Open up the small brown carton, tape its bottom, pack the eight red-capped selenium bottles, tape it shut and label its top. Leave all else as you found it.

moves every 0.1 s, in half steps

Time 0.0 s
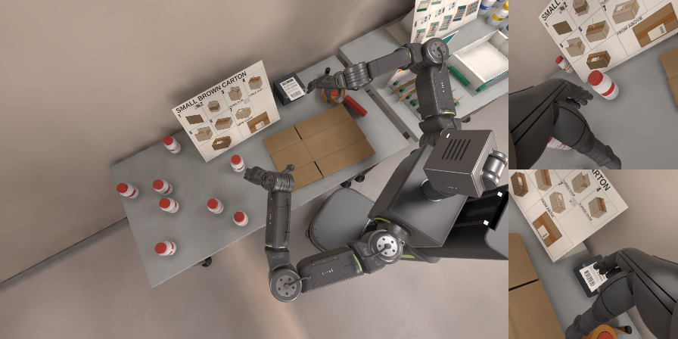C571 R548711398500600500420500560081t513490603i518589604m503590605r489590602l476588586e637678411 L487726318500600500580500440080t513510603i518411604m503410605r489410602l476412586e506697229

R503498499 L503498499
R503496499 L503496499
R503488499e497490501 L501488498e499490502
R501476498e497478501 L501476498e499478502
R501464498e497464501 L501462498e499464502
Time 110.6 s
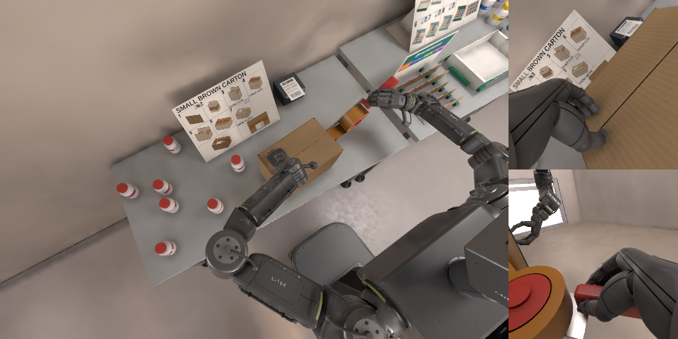C571 R591700381408531522462413467016t510520605i517548605m503549604r490551602l476552592e673690317 L507710327500600501540501408028t512478603i517438604m504435604r489433603l477431592e471644248

R494460494t512542479l499496499
R494462494
R496470495
hold
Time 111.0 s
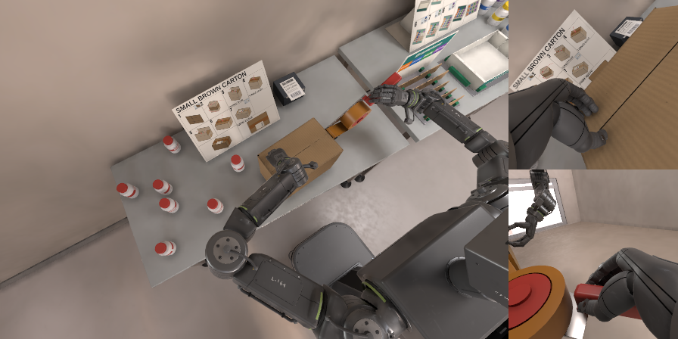C571 R591695381408532523462413467017t511520605i517548605m502549604r490551602l476552592e674687317 L507709327500600501540501408029t512478603i517438604m504435604r489433603l477431592e471644248

hold
hold
hold
R505488503
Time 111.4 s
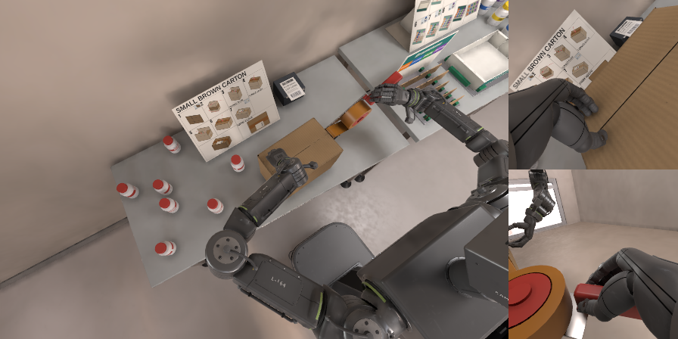C571 R591694381408531522463413467016t512520605i517548605m502549604r490551602l476551592e675687317 L507709327500600501540501408029t512478603i517438604m504435604r489433603l477431592e471644248

R513478509
R511466506503498495500
R499456497510500485500
R490448490518500476500t504536482i500477490m501489495l502498500
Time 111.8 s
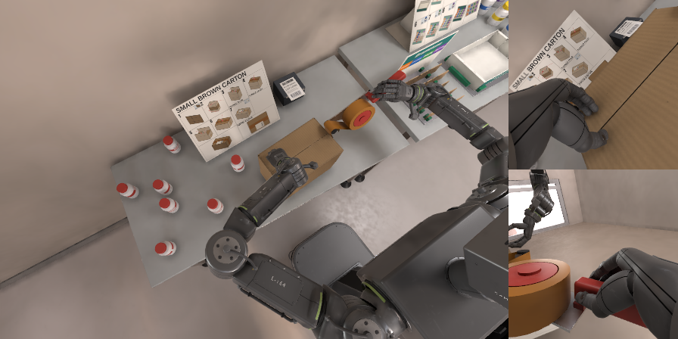C571 R593690382409535523459416465014t521527603i516555606m502551605r490549601l475548591e676684318 L507710327500600501540501408030t513479603i517437604m504435604r489433603l477431592e471644248

R483444486520500472500t500533483i500474488m502488494
R481444485521500470500
R477444483521500470500
R471446477523500470500t498534483i498476490
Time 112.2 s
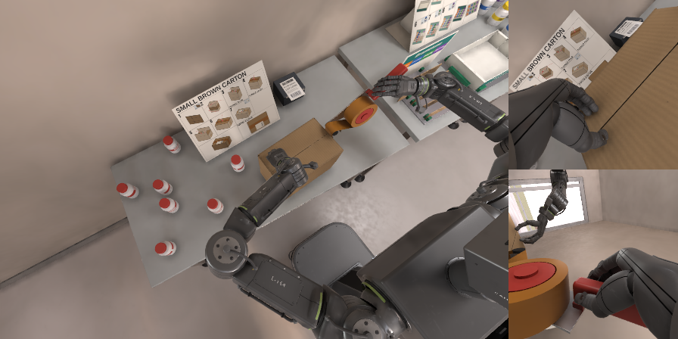C571 R590683380415545527448426457015t521525604i519554606m504551605r490549601l478547591e680674320 L507710327500600501540501408030t513479603i517437604m504435604r489433603l477431592e471644248

R465446472524498468500
R460448469527498467500
R457448465525496466500t497535482
R457450465527496467500
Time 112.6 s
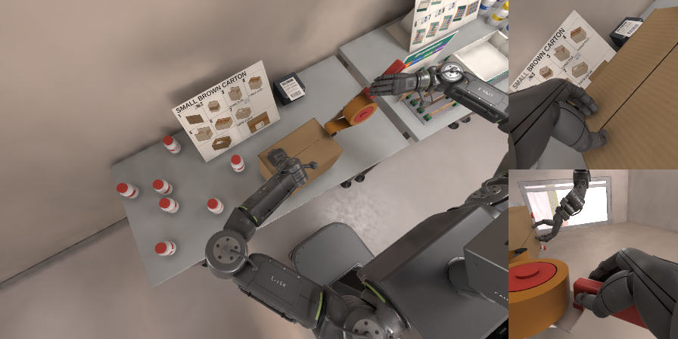C571 R584675376425557533435445447015t519525604i517554606m504551605r490549601l477547591e682664323 L507710327500600501540501408030t513479603i517437604m504435604r489433603l477431592e471644248

R457450465527498467500
R456450467527498467500
R453450465525498466500t496534482i499476489
R445454459526498464500
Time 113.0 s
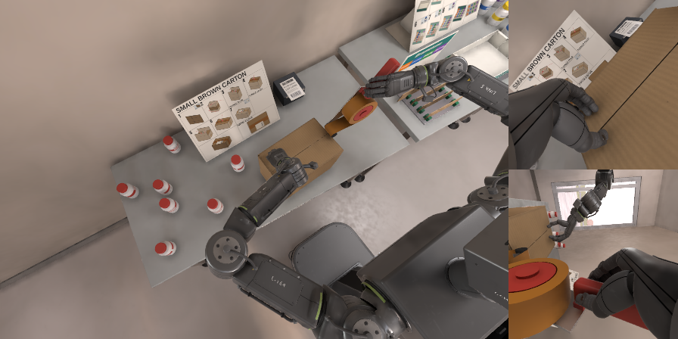C571 R579669372434564539429463440015t519525604i518554606m504551605r490549601l477547591e681659326 L507710327500600501540501408030t513479603i517437604m504435604r489433603l477431592e471644248

R435460453527500462500
R428464449529500463500
R422466446529502463500t496535482i498477490
R423466444529502463500
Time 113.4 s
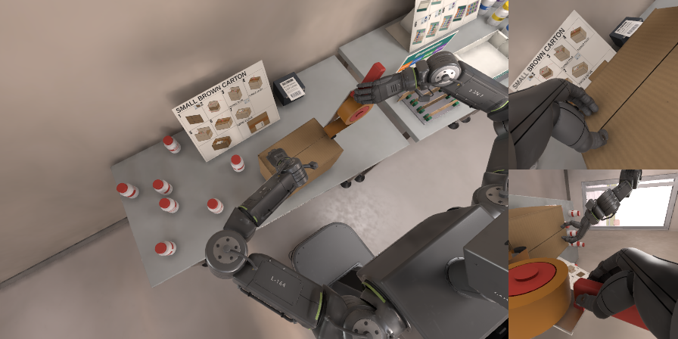C571 R569665366447570548424487436015t518525604i518553606m504551605r490549601l477548591e672660333 L507710327500600501540501408030t513479603i517437604m504435604r489433603l477431592e471644248

R427466446527502462500
R445474459522502473500t495535483r500498500
hold
R486490488
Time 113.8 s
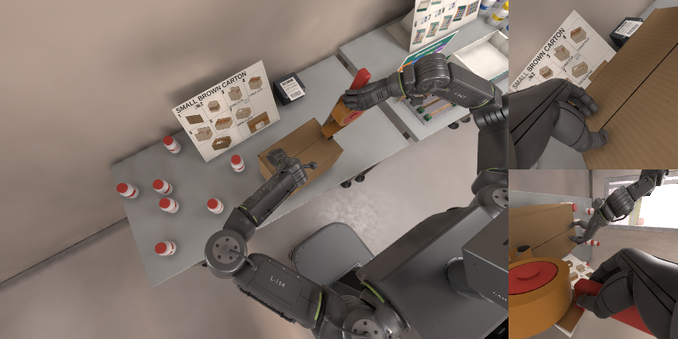C571 R560661359460571557423507436015t517524604i516553606m504551605r490549602l477547591e659659341 L507710327500600501540501408030t513479603i517437604m504435604r489433603l477431592e471644248

Rt495535482i501476490m500488494r501497499
hold
R497498496501500498500
Rt494535482
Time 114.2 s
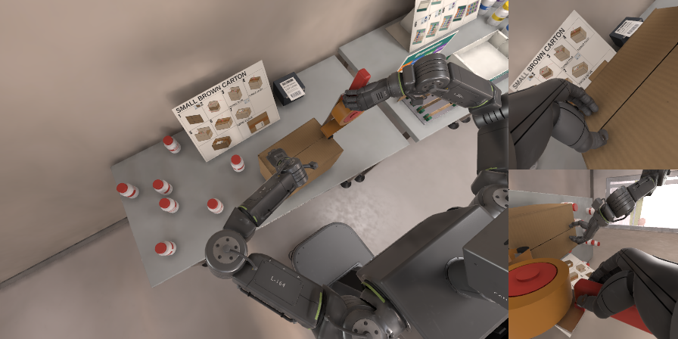C571 R560661359460571558423508436015t516524604i516553606m503551605r490549602l477547591e658659341 L507710327500600501540501408030t513479603i517437604m504434604r489433603l477431592e471644248

hold
hold
R499496497
hold
R490500492503494495500
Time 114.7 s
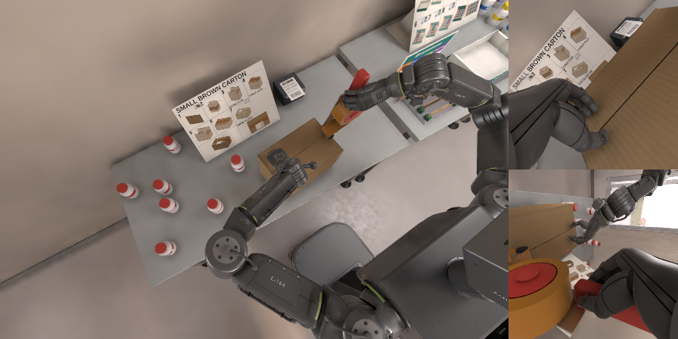C571 R560661359460571558423508436015t515524604i516553606m503551605r490549602l477547591e658659341 L507710327500600501540501408030t513479603i517437604m504434604r489433603l477431592e471644248

R476504482508484486500t493536482r500498499
R468510476510480482500e458490518
R472512480e470488513
R484514487e485490506
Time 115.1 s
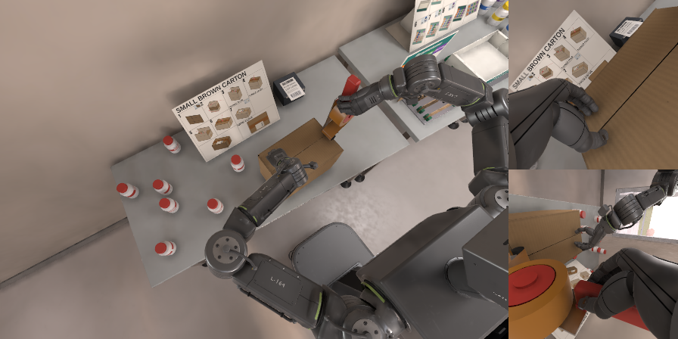C571 R556662357460572557430516431016t513523605i516552606m503551605r490550602l477548591e653658343 L507710327500600501540501408030t513479603i517437604m504434604r489433603l477431592e471644248

R494514494502496496500t496537481i500479491e497498501
R495514493e500502500
R486510488
R476508482502500496500i497483493m501489495r500498500
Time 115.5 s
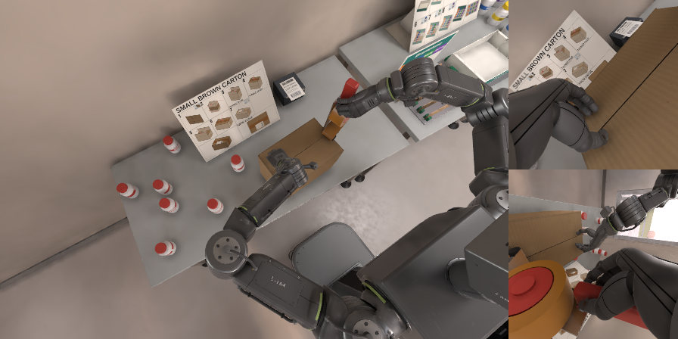C571 R555664356460572557431517430016t511521605i521549605m503549604r490550601l477549591e653658344 L507710327500600501540501408030t513479603i517437604m504434604r489433603l477431592e471644248

R469508478503500495500i496486494m501491496
R464508478
R463508475t500539481i498485494r500496499l502497499
R463506475t502539481i499484493
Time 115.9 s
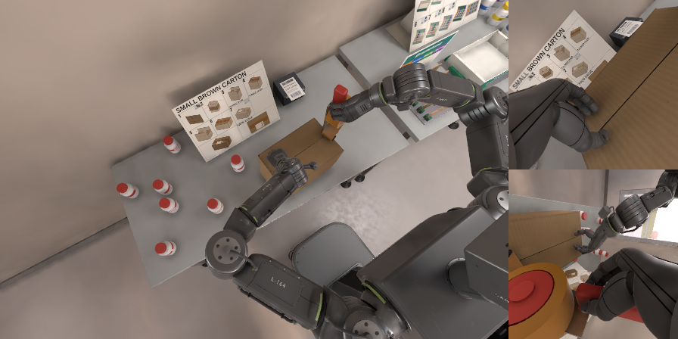C571 R550664353461572558431519430016t508521604i518549605m504550604r489551603l476552592e648658345 L507710327500600501540501408030t513479603i517437604m504434604r489433603l477431592e471644248

R462506474e466500509
R462504474t504539481r501494498l502495499e470488509
R461504472e470482509
R468504476t506539481i502484493
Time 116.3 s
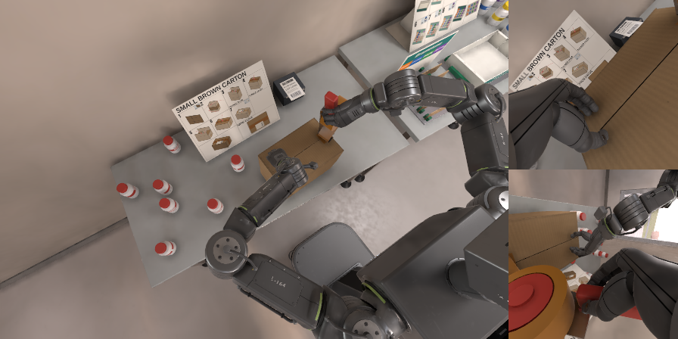C571 R544664349462572558431520430016t507521604i515549605m504550604r490552603l476552592e643656347 L507710327500600501540501408030t513479603i517437604m504435604r489433603l477431592e471644248

R477504483
Rt508539481i501485493
Ri498487494l502494498
Rt508540481i498488495
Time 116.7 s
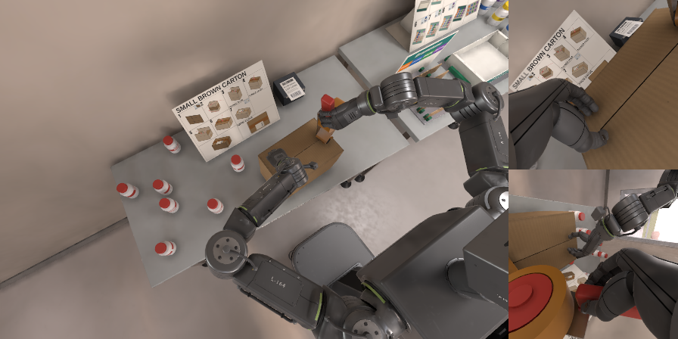C571 R543664348462571559431520431016t508521604i517548605m504550604r490552603l477552592e641655347 L507710327500600501540501408030t513479603i517437604m504435604r489433603l477431592e471644248

hold
Rt508540481i500486494l502495499
R493506496499506502500
R490506490499518506500
R484508484500530509500t509540481i499487495
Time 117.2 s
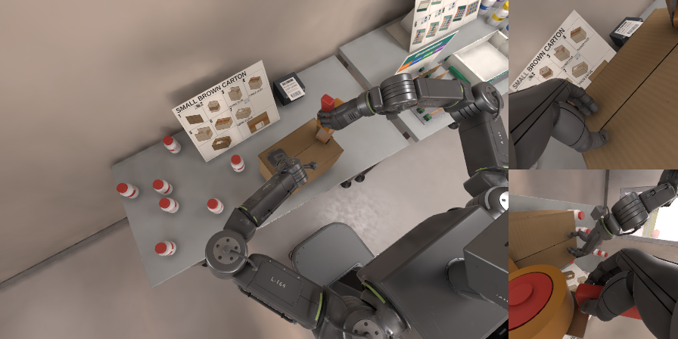C571 R542664347463571560429520432016t508521604i518548605m504550604r490552603l477553592e640655347 L507710327500600501540501408030t513479603i517437604m504435604r489433603l477431592e471644248

R481510481500538512500
R472510476501536510500 L497498496t500510501i500495501m499497501r500499500l500499500
R458510468t510540480m499491496e450498504 L497474496t500515501i500490501m499493501r500494500l500495499e501478498
R444508460501512503500e438484505 L497446496t500519501i500486501m500488501r500490500l500493499e501462494
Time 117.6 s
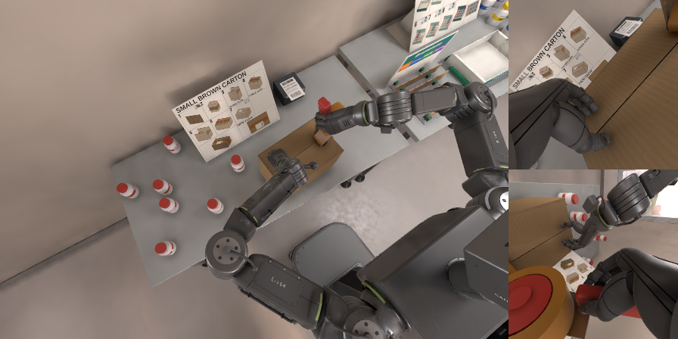C571 R539665345471568567417518447016t508520604i519547605m504550604r490552603l477553592e635655348 L507709327500600500540500408041t513486604i517433605m503432605r489431603l477429592e471643248

R436508454501504498500t512541480i498489495l501494498e431478506 L498422499t500515500i500488500m500489500r500489500l500492499
R436508451t513541480m501493497e428474502 L485414485t500499500i500503500m500503500r500503499l500503500
R436508449502500496500e423468499 L462420461l500506501
R439508453e429468496 L438428439
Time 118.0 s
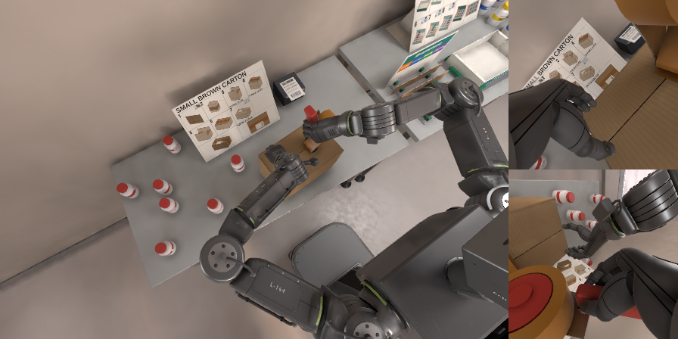C571 R531665339473568569417520448016t509520604i518548605m503550604r490551603l477552592e624650349 L506699326500600500540500408056t513496604i517426606m503426605r489426602l477426592e470636244

R445508459e438478496 L421436423
R451508464 L414436419
R455508469t513541480m500492497l501495499 L414438416
R455508466 L414436416
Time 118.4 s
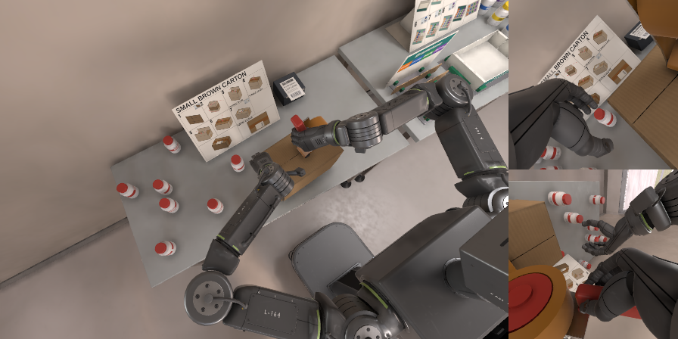C571 R521665333475567570417522449016t509520604i518548605m504550604r490551603l477553592e614647348 L492688314500600501540501408047t513491604i517431606m503431605r489430602l477429592e465633226

R448508462 L414436416e493498380
R440508456t514541479 L414438416e500500384
R435508453 L412438415
R431508451 L414438416
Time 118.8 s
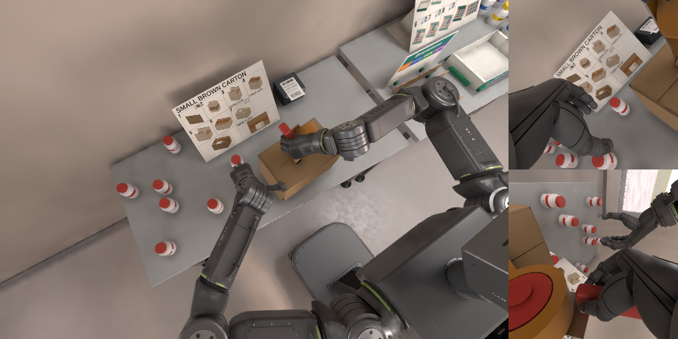C571 R514665328475567570417522449016t510520604i518548605m503550604r490551603l477553592e604646345 L481679303500600501540501408047t513491604i517431606m503431605r489430602l477429592e464633208

R431508451 L413438418
R436508454e435494469 L413438418
R446508461e448480474 L414438419
R461508472t515541479r500494497l502495499e467478482 L429446429
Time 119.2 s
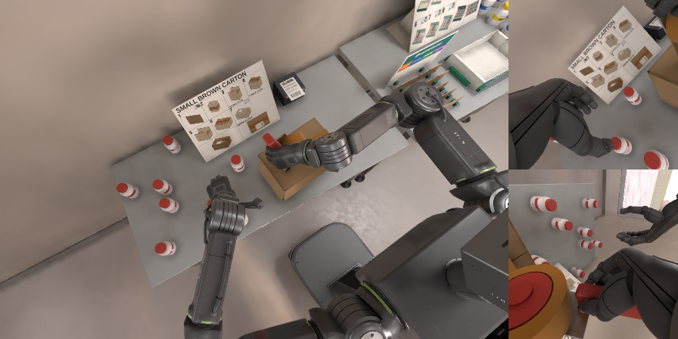C571 R503665320475567570417522449016t510520604i518548605m503550605r490551603l477553592e593644341 L465669289500600501540501408047t513491604i517431606m503431605r489430602l477429592e466636193

R477508483e482488490 L454464454
Re495498497
hold
hold
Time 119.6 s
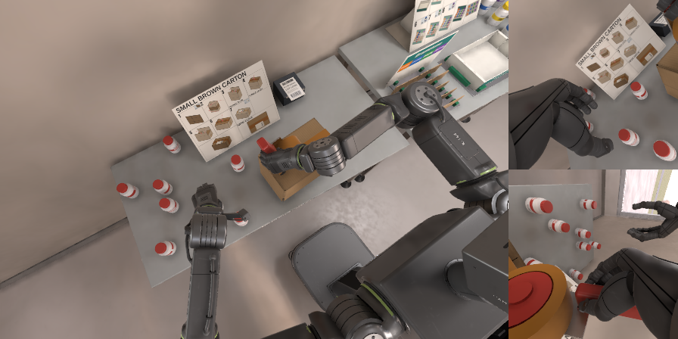C571 R500665318475567570417522449016t511521604i518549605m503550605r489551602l477552592e591641339 L459664284500600500540500408047t513491604i517431606m503431605r489430602l477429592e467637189

hold
hold
hold
hold
L502500501
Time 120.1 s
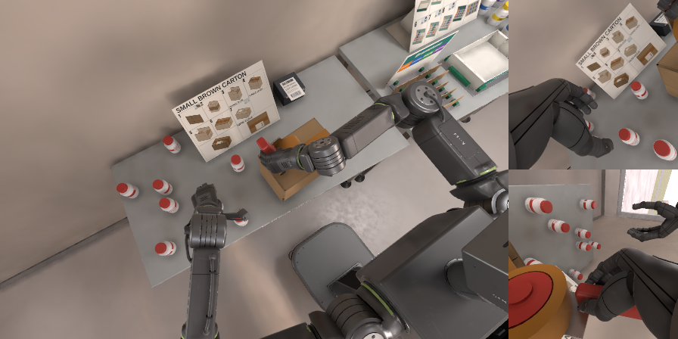C571 R500665318475567570417522449016t511521604i518549605m503550605r489551602l477552592e591641339 L459664284500600500540500408047t513491604i517431606m503431605r489430602l477429592e467637189

hold
hold
R490510492 L502500501
R480510487
R470510479
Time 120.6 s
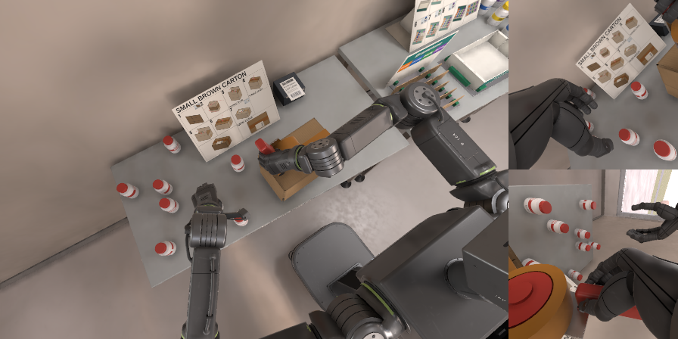C571 R498665317475567570417522449016t511521604i518549605m503550605r489551602l477552592e589641339 L459664284500600500540500408047t513491604i517431606m503431605r489430602l477429592e467637189

R470508479
R479502484
R494496494
R504490505
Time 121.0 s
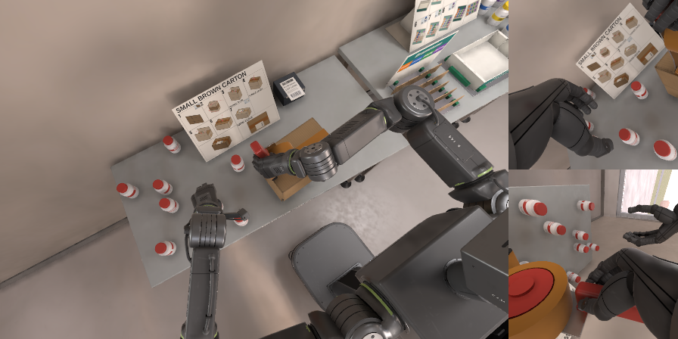C571 R495664314475567570417522449016t515523604i518552606m503550605r489550602l478550591e586640336 L459665284500600500540500408047t513491604i517431606m503431605r489430602l477429592e467637189

R511486508t513540479i498485494l501495498e512492507
R513474509t503534482i498474489m501490495r500498500l499500500e515472506
R516464504t491525487i500469487m500494496e516458504
R513468500t488526487i501467486m500492496e512462502
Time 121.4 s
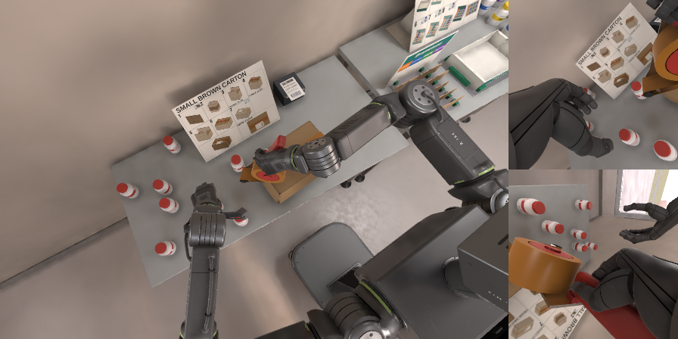C571 R496661316474567569417521449005t532533601i515556606m503544602r490546601l477548591e588637337 L458665284500600500540500408047t513491604i517431606m503431605r489430602l477429592e467637189

Rt486527487r500498500e505474498
Rt485529486m501495499
Rt485531484i500470487m501496498
Rt485532483r500498500
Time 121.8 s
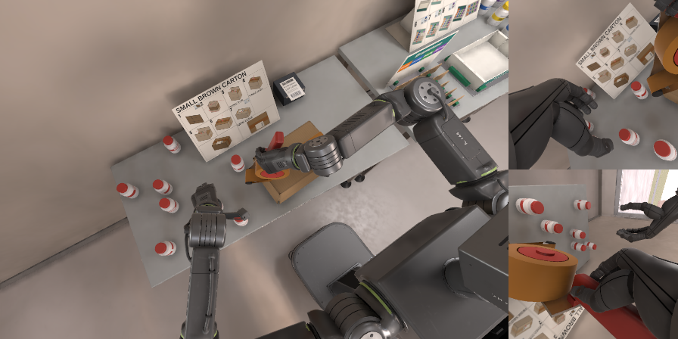C571 R496660316474567569417520449008t529529603i517555607m503544603r490544601l477549591e589634337 L458665284500600500540500408047t513491604i517431606m503431605r489430602l477429592e467638189

Rt484533482
hold
Rt484533482m501492496r501498499
R507498499
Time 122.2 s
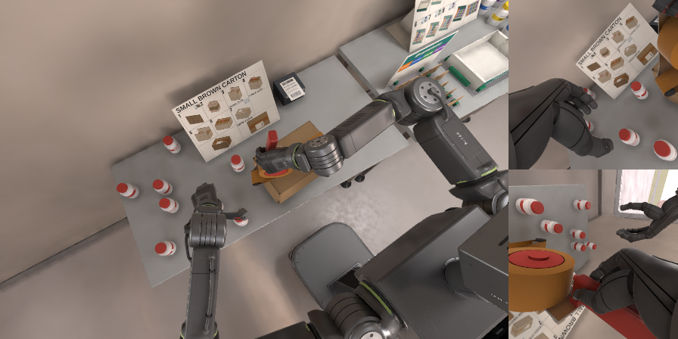C571 R496660316474567569417520449011t525528604i517555607m502548604r490543601l477549591e589634337 L459665284500600500540500408047t513491604i517431606m503431605r489430602l477429592e467638189

R510498499t485534481i499470486r501497499
hold
hold
Ri498472487
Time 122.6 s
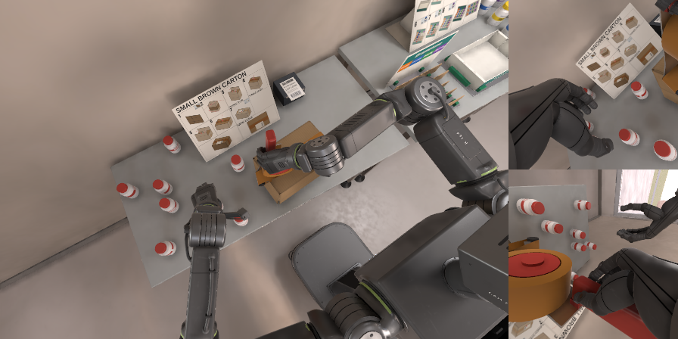C571 R497660316474568569417520448013t522525605i518554607m502548604r490544601l477549591e589634338 L459665284500600500540500408047t513491604i517431606m503431605r489430602l477429592e467638189

hold
Rt488538479i498473488
hold
hold
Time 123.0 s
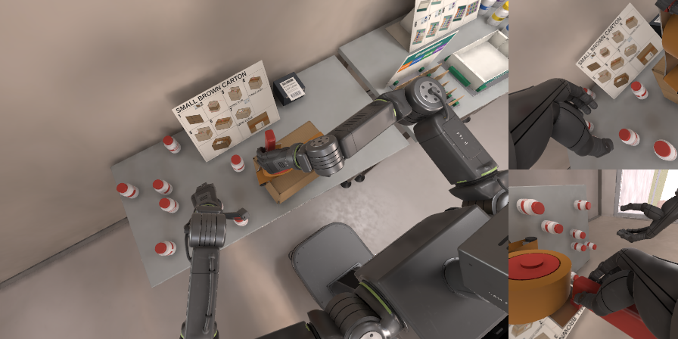C571 R497660316474568569417520448013t521525605i517553607m502548605r490544602l477549591e589634338 L458665284500600500540500408047t513491604i517431606m503431605r489430602l477429592e467638189

hold
hold
R504496500 B500501499
B499502499
R506496501 B499502498
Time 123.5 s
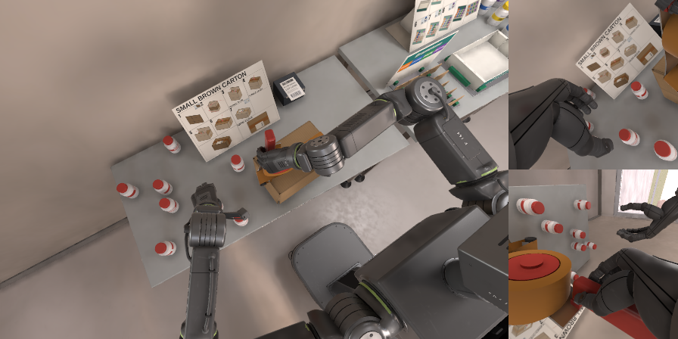C571 R497660316474568569417520449013t521525605i517553607m502548605r490544602l477549591e589634337 L458665284500600500540500408047t513491604i517431606m503431605r489430602l477429592e467638189

B499502498
B500503498
R508498502500498500500 B499504498
R505498503 B499504498
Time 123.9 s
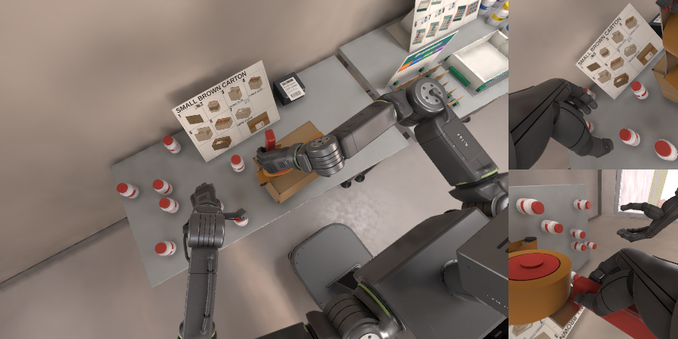C571 R497660316474568569416520449013t521525605i517554607m502548605r490544602l477549591e590634337 L458665284500600500540500408047t513491604i517431606m503431605r489430602l477429592e466638189

R505498503 B499504497
R508496502 B499504497
R510496503500498500500 B499505496
R510496503 B498506496
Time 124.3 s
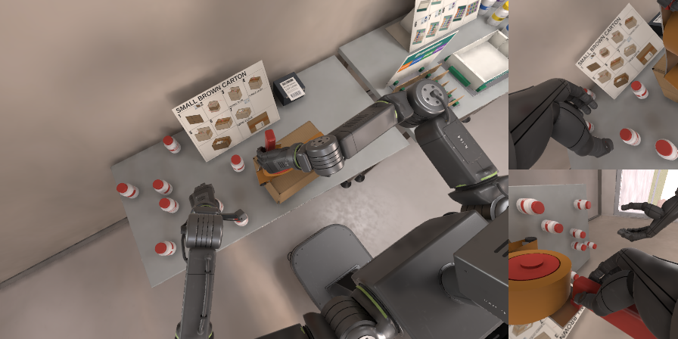C571 R497660316474568569416520449013t521525605i517553607m502548605r490544602l477549591e590635336 L457665284500600500539500408047t513491604i517431606m503431605r489430602l477429592e465638188

R508496502 B498506496
R506496501500498500500m502489495r500494497 B498506496
R508496502 B498507495
R510496508500496500500 B498507494
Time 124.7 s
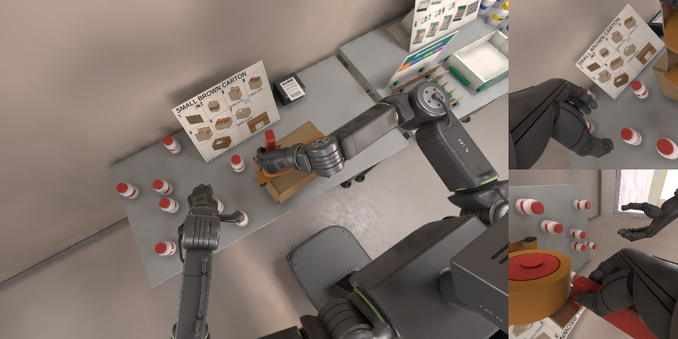C571 R497660316474568569416520449014t520525605i517553607m503548605r489544601l477549591e591635334 L456665283500600500537500407047t513491604i517431606m503431605r489430602l477429592e462638188

R510496508 B498508494
R510496508501496498500 B498508495
R511498506 B498509494
R509498505501496498500 B498509494
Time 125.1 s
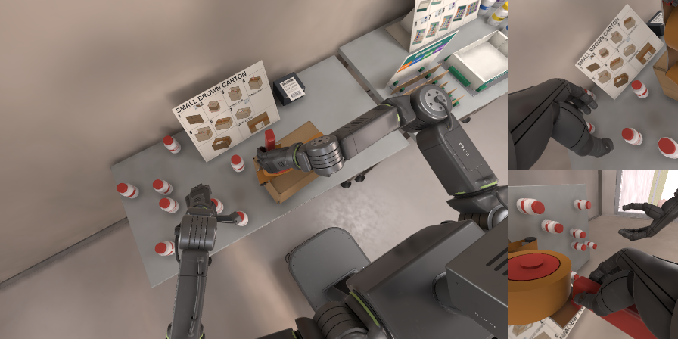C571 R497660316474568569416520449014t520525605i517553607m503549605r489544601l477549591e592635333 L455665283500600500536500407047t513491604i517431606m503431605r489430602l477429592e459638187

R511498506 B498509493
R511496506500496500500 B497509493
R512496507 B497510493
R512496507500496500500 B497511493
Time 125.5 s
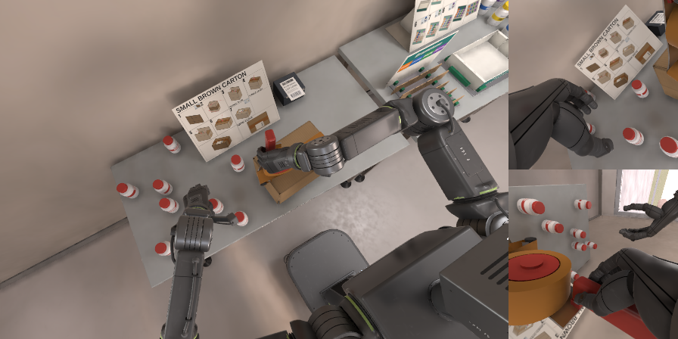C571 R497660316474568569416520449014t520525605i517553607m503549605r489544601l477549591e593636330 L453665283500600500534500406047t513491604i517431606m503431605r489430602l477429592e456638187

R511496508500496500500 B497511492
R510498508500496500500m501490496r502493497 B497511492
R511498508500496500500 B497511492
R513498509500496500500 B497512492
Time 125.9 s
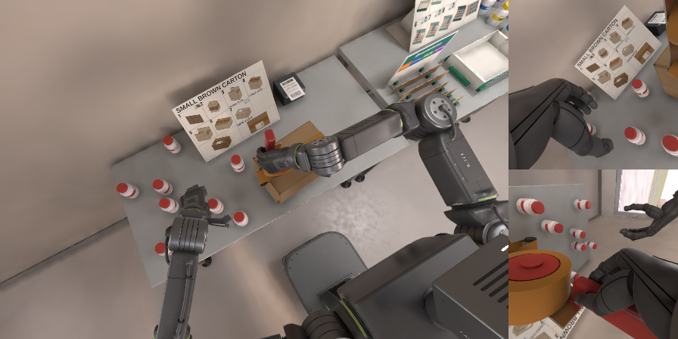C571 R497660316474568569416520449014t520525605i517553607m503549605r490544602l477549591e594637328 L451665282500600500532500405047t513491604i517431606m503431605r489430602l477429592e452638187

R513496509500496500500 B497512491
R513496509500496500500 B497512491
R513496509500494500500 B496513491
R513496509 B496514491
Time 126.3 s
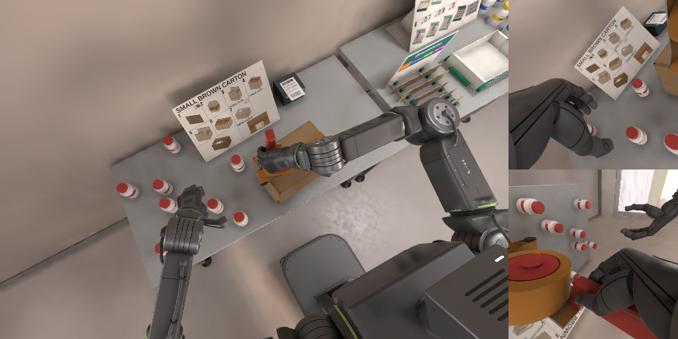C571 R497660316474568569416520449014t520525605i517553607m503549605r490544602l477549591e595637324 L449665282500600500530500405047t513491604i517431606m503431605r489430602l477429592e447638186

R513496509501494498500 B496514490
R513496509 B497513490
R514496512500494500500 B496514490
R516496513 B496514490
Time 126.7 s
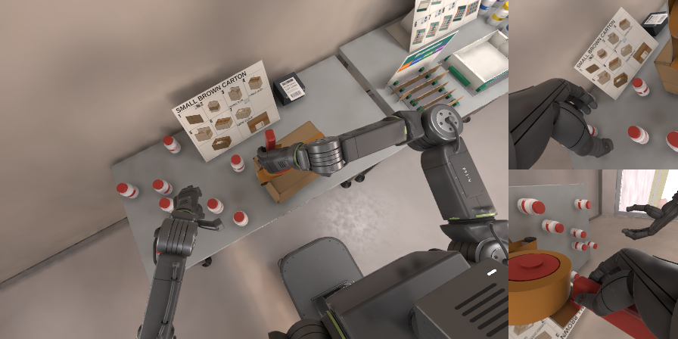C571 R497660316475568569416520449014t520525605i517553607m503549605r490544602l477549591e596638321 L447665281500600500527500404047t513491604i517431606m503431605r489430602l477429592e442638186

R514496512500494500500 B496515489
R513496509 B496515489
R514498512501494498500 B496515489
R514498512500494500500 B496515489
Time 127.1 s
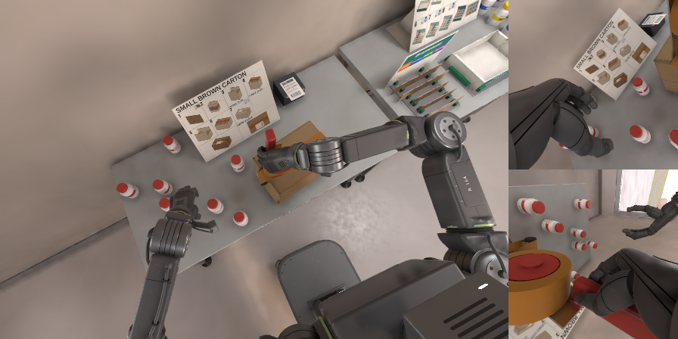C571 R498660316475568569416520449014t520525605i517553607m503549605r490544602l477549591e598639316 L444665281500600500524500403047t513491604i517431606m503431605r489430602l477429592e437638186

R516498513500494500500 B496516489
R516498513500494500500 B496516489
R515496510500494500500e517500502 B496516489
R515496510500494500500e515496501 B496516489
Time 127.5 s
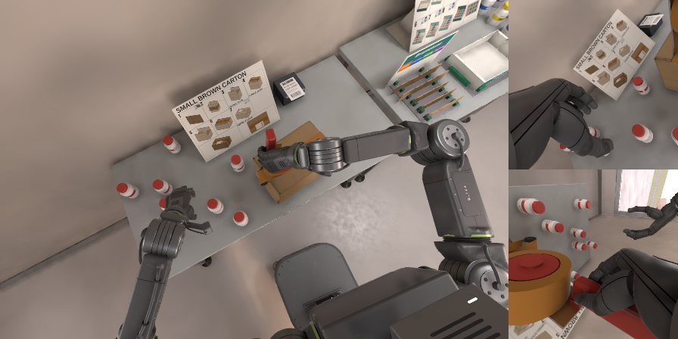C571 R498660317475568569416520449014t520525605i517553607m503549605r490544602l477549591e599640311 L441665281500600500521500402047t513491604i517431606m503431605r489430602l477429592e431638186

R516496513500494500500 B495517488
R516496513501494498500 B495517488
R516496513501494498500 B496517488
R516496513501494498500 B496517488
